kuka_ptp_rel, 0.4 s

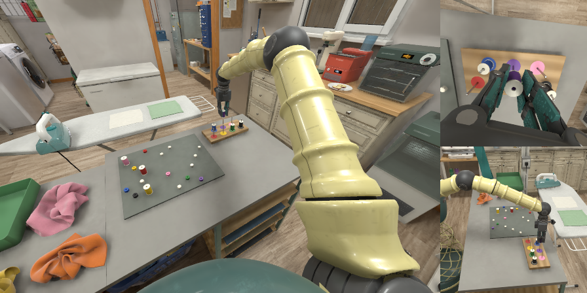R joints 121 18 12 58 -21 -65 3, 966 -383 139, 1 0 -100, -5 -100 0, 24. Torso joints 568. Base. Camera 129 -32 625, 71 -28 -65, -37 -93 0

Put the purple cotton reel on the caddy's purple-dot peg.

PTP_REL {A1 -0.81, A2 -0.03, A3 -0.10, A4 0.31, A5 0.05, A6 1.11, A7 0.06}
GRIP(0.7)
